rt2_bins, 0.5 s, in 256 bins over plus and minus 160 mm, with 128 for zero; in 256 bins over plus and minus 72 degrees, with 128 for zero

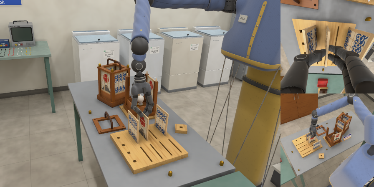R 790 -48 969, -5 18 -98, -100 1 5, 0, tips 0 -13 176, 15 10 178, -15 10 178. Base. Camera 1362 958 1620, -43 -80 -42, -89 46 4

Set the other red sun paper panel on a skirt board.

0 128 127 169 128 128 128 255 128 128 128 128 128 128 128 128 128 128 128 128
